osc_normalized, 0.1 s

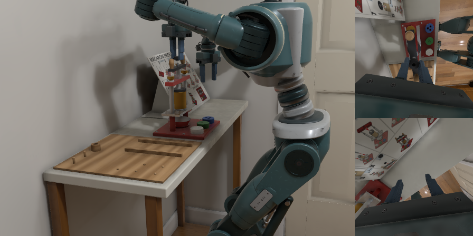R 348 -370 152, 0 0 -100, -48 -88 0, 59. L 379 -70 284, 0 0 -100, -94 34 0, 24. Base. Camera -170 1353 455, 35 -90 -26, -93 -36 -3

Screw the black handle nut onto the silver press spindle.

[0.000, 0.000, 0.000, 0.000, 0.000, 0.000, -0.07, 0.000, 0.001, -0.031, -0.014, 0.000, 0.000, 1.00, 0.000, 0.000, 0.000]
